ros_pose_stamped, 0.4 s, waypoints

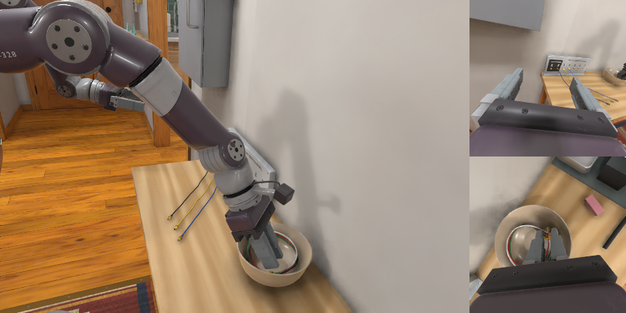R 587 -438 66, 32 -41 -86, -80 -60 -1, 16. L 520 192 186, 88 -44 -18, -44 -90 4, 94. Base. Camera 280 -774 499, 47 76 -45, 87 -49 7
right_pose: {position: {x: 0.5872, y: -0.4375, z: 0.0662}, orientation: {x: 0.861, y: -0.433, z: 0.242, w: 0.114}}
right_gripper: {position: 0.0163}
left_pose: {position: {x: 0.5204, y: 0.1924, z: 0.1856}, orientation: {x: 0.751, y: -0.163, z: 0.620, w: 0.159}}
left_gripper: {position: 0.0940}
base: {forward: 0.0000, left: 0.0000, turn_left: 0.000}

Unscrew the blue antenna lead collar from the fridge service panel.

right_pose: {position: {x: 0.5865, y: -0.3712, z: 0.1238}, orientation: {x: 0.870, y: -0.359, z: 0.317, w: 0.120}}
right_gripper: {position: 0.0157}
left_pose: {position: {x: 0.5198, y: 0.1927, z: 0.1858}, orientation: {x: 0.750, y: -0.163, z: 0.620, w: 0.160}}
base: {forward: 0.0000, left: -0.0001, turn_left: 0.000}
